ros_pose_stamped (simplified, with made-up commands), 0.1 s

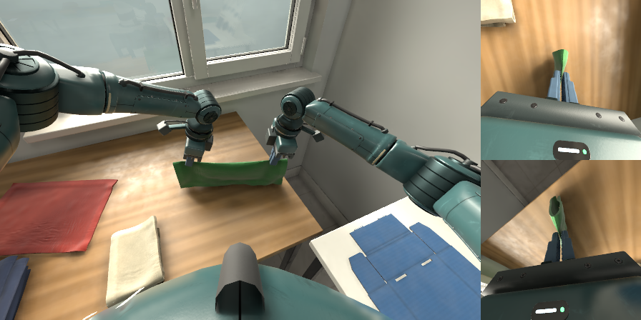R 558 -103 892, 9 15 -99, -99 -3 -9, 5. L 549 153 897, 8 35 -93, 99 3 10, 5. Base. Head 0 46. Camera 110 0 1350, 70 0 -72, 0 -100 0
right_pose: {position: {x: 0.5577, y: -0.1030, z: 0.8919}, orientation: {x: -0.718, y: 0.690, z: 0.019, w: 0.084}}
right_gripper: {position: 0.0054}
left_pose: {position: {x: 0.5491, y: 0.1531, z: 0.8968}, orientation: {x: -0.678, y: -0.712, z: -0.157, w: 0.091}}
left_gripper: {position: 0.0053}
base: {forward: 0.0000, left: 0.0000, turn_left: 0.000}
head: {pan: -0.001, tilt: 0.799}

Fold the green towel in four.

right_pose: {position: {x: 0.5442, y: -0.1030, z: 0.8773}, orientation: {x: -0.720, y: 0.686, z: -0.005, w: 0.106}}
right_gripper: {position: 0.0071}
left_pose: {position: {x: 0.5355, y: 0.1523, z: 0.8813}, orientation: {x: -0.671, y: -0.716, z: -0.180, w: 0.066}}
left_gripper: {position: 0.0069}
base: {forward: -0.0001, left: 0.0002, turn_left: 0.000}
